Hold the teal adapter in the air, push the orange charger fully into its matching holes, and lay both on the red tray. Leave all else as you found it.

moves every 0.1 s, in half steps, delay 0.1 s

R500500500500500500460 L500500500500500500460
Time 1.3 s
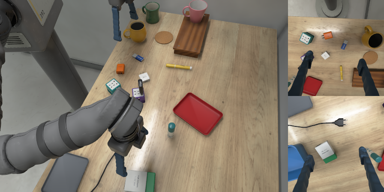C558 R483653297500600500544500590124e403604281 L475633416500600500544500590124e469560498

R501500504504504501460 L498500499500496500460
R504502509512508501460 L496502499499488502460
R505504518520514504500 L495504496499478504500
R505506524528520504500 L493506496496470505500
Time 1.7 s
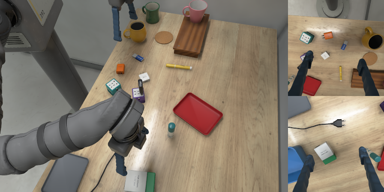C558 R483653298499600504547497588119e403604281 L474633415499600500540500592122e469561498

R508506531534524504472 L491508495496464505460
R508506531536526504500 L489510495496460505477
R509504532538526505500 L489510495496460505500
R509506534538526507500 L491508495496460505500
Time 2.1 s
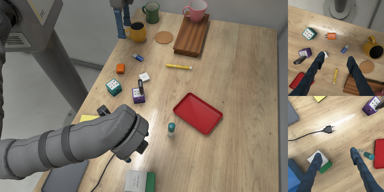C558 R485654303499597524559481578080e404605281 L473635414497600497519503598064e470563499

R509506534538526505500 L491508495496460505500
R509506534536526504500 L489510495496460505500
R508504531536526504500 L489512495496460505500
R508504531536528506500 L489514495496460505500
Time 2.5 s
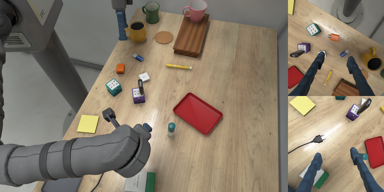C558 R486655309501589545571468562080e403606281 L471636414495600494494506600064e471566501

R509504532538528507500 L491518495496460505500
R509504532538526505500 L489520495496460505500
R508504531538526505500 L489522495496460507500
R505502535536528504500 L491522495496460505500
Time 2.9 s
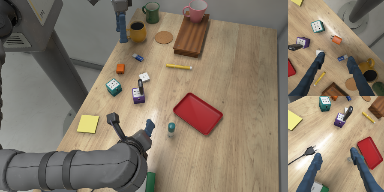C558 R488656315507577563581459542080e401608281 L469640413493599491470507595064e472571502

R497500539536528506500 L491526495498460506500
R489498545536530506500 L489528495498460506500
R483498543529526506500 L491526495496466505500
R481498536522520504500 L492520498497474503500
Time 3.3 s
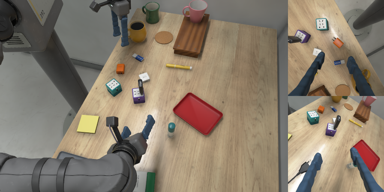C558 R487656322517561577588456515080e393605279 L467645412492599487446507584064e473577504

R481498530515516504500e465476492 L494514498497482503500
R480496525513514504500e464492496 L496512499499484502500
R480496525512512503500e463502498 L497512497499486502500
R480496525512512503500e463506498 L497512497499486502500e501520502
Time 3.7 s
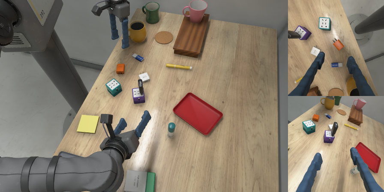C558 R484655327523556580590457504080e388602278 L466647411492599485438507578064e473580504

R478496527512512503500e463506500 L496512499499486502500
R475498528512510503500e458520502 L496512499499486502500
R473496528510510503500e452538507 L498510499498486501500
R474496526509512505500 L497512497498486501500
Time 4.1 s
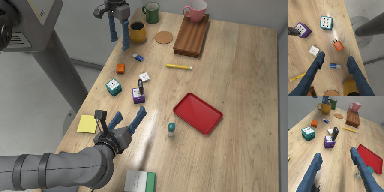C558 R480655332527551582591459495080e382603278 L466649411493598484431506572064e473583505

R474494526509512505500 L497512497498488501500
R468494532511514505500 L495514496499484502500
R452492551517520507500 L495522496499476504500
R434490570522528509500 L492534498498468506500
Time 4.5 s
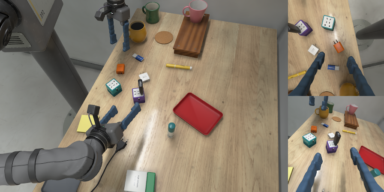C558 R475654337533547582591462486080e372611280 L465651411493598482425506565064e473585506

R423486580526534510500e370584562 L490542497496462505500
R422486582526534512500e366580576 L491544495496460505500
R427490581526534512500e374572584 L489548495496460505500
R435502581528534512500e382572597 L491550495496460505500
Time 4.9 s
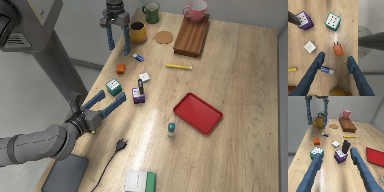C558 R462652351546537580588471463080e351625289 L464658410494598479412505547064e473592507

R448522579527536514500e396562599 L491552495496460505500
R463542577525536515500e412552595 L491552495496460505500
R477560572523534515500 L491554495496460505500
R487570567523532515500 L491552495497462503500
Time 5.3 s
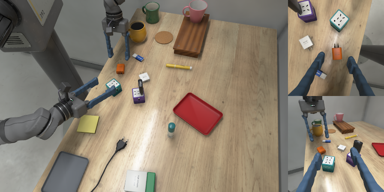C558 R453657364561530574579486441080e332636306 L462667409496597476403502524064e472601508

R492568556519528514500 L491544495497468503500
R496554543513522512500 L493534496499476504500
R497532524 L496520499499486502500
hold
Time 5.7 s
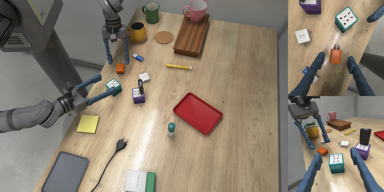C558 R452667374570527566569499428080e324643319 L461675408498597474400500506064e471609508

R499504502
hold
R500500500500500500500
hold
R500500500
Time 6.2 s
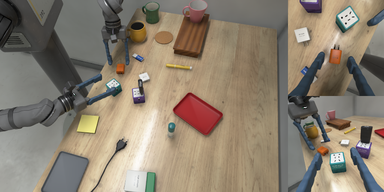C558 R452668375570527566568500427080e324643320 L461675408499597474400500504064e470610508

R505514506 L500510500
R511532514 L501526502
R516546517 L501538502
R516550517e516536525 L499542502
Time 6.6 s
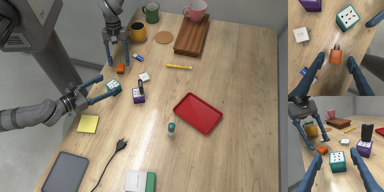C558 R453672376570527566568499427080e324645321 L461678409499597474400500504064e470610508

R516550515 L499542502
R514550515 L500540500
R511538512 L500530500
hold
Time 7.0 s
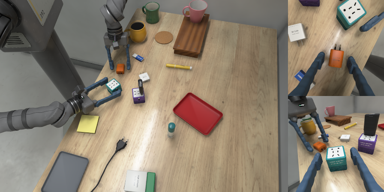C558 R456680379570527566568500427080e327651326 L461685409499597474400500504064e469615508

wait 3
R500500500500500500460 L500500500500500500460
R500500500500500500460 L500500500500500500460
R500500500500500500460 L500500500500500500460
hold
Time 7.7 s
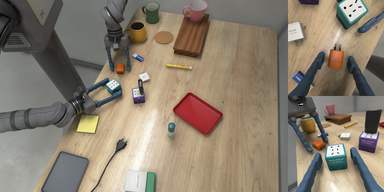C558 R456682379570527566568500427080e328652326 L461686409499597474400500504064e469616508

hold
R500500500500500500460 L500500500500500500460
R500500500500500500490 L500500500500500500490
R500500500500500500490 L500500500500500500490
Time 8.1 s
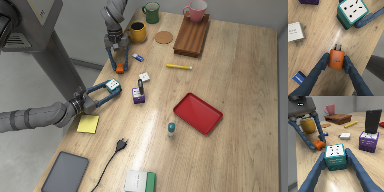C558 R456682379570527566568500427049e328652326 L461686409499597474400500504037e469616508

R500500500500500500490 L500500500500500500490
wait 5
R500488500 L500482500499498502500
R501474498499500498500 L501462498499496504500
R505454497497500495500 L503432490496490513500
R510440495495500490500e503490484 L506412481494484521500
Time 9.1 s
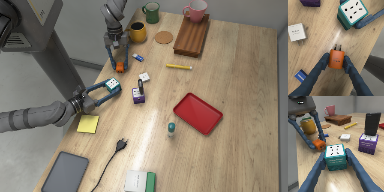C558 R456679379570527565568499427049e328651325 L461682408498596474400498503036e469615509

R520428489490500485500e509496484 L510398472492480529500
R530422484485498479500e518500482 L510396465491476533500
R537420480484498477500 L511396462489474536500
R540422478484498475500 L512396460489474536500
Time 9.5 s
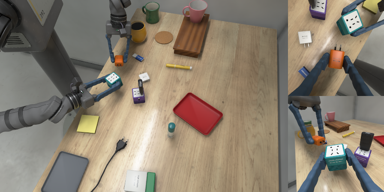C558 R460667377572525564568487428049e330650322 L462665404485594468402481490036e470610508

R537422480484498475500 L514396460489474536500
R538422478483500474500e533508478 L514396460489474536500e504498478
R538420478483500474500e538508478 L514398460488472534500
R540420478483498474500e542508477 L514400460488472534500
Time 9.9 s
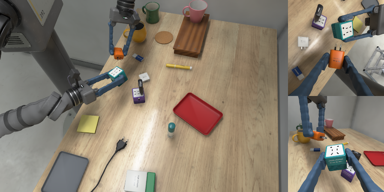C558 R467653373575521563566470431049e336651317 L465647397471587459411460477037e471608505

R540424478483498472500e545506474 L514406460490474535500
R539426480483498472500e545504474 L514414460489474536500
R537432480483498474500e545504475 L513424462489474536500
R537438480483498474500 L513434462487472536500
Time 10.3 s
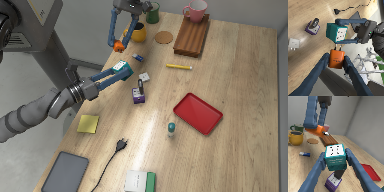C558 R474640369577515562561453436049e343651312 L467631390461577448427441467037e472608500

R538444478483498474500 L516444461487472536500
R540450478483498474500 L516452461487472536500
R540456478483500474500 L516458461490474535500
R538460478484500475500 L515462463490474535500
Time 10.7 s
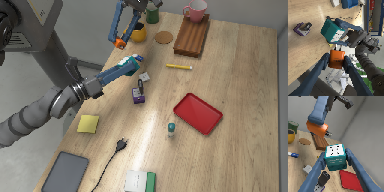C558 R480630366578510562553437443049e352652308 L470621383456563437448424461037e472612496

R537466480483498474500 L515462463490472535500
R537470480483498474500 L516464461487472536500
R537472480483498474500 L516464461487472536500
R537472480483500474500 L516466461487472536500
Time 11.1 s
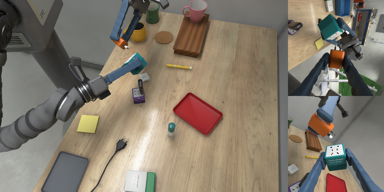C558 R487624362578504562543424451049e359653306 L472614376455550426472413459036e470617493

R538472478483500474500e545522511 L517466461490472535500
R538472478483498474500 L520470460490474535500
R538472478483498474500 L526484453488474534500
R535474479484498475500 L534500447489474532500
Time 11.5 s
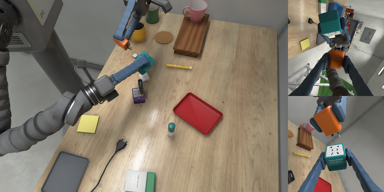C558 R494620358578499562530414460049e367656307 L476609369458536416497408462036e468624489

R530478484486500477500 L535510450490478528500
R525482486489500482500 L529512458494482521500
R515488492 L518510474
L509504490498494506500
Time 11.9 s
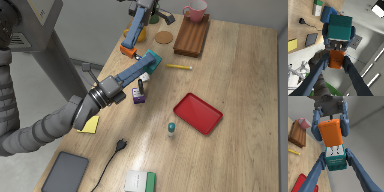C558 R499616355577494563519407468049e374659309 L481610361464525410517407468036e465631483

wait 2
L500500500
hold
L501500498
L503500497
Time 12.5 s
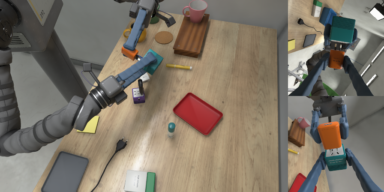C558 R499616355577494563518407468049e375659309 L482610360465524409519407468036e464632482

L504500495500502500500
L504502495
L503502497
L505502497
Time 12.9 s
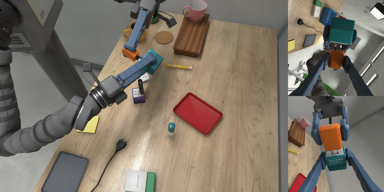C558 R499616355577494563518407468049e375659309 L482611359465524410518407468036e464631481

L507502496
L510504495
L510504495
L512504493
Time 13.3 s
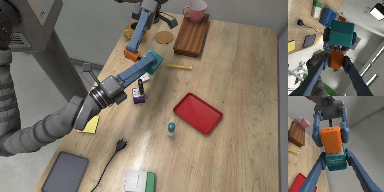C558 R499616355577494563519407468049e375659309 L484611359464524410519407468036e464631481

L510504493
hold
L505502497
hold
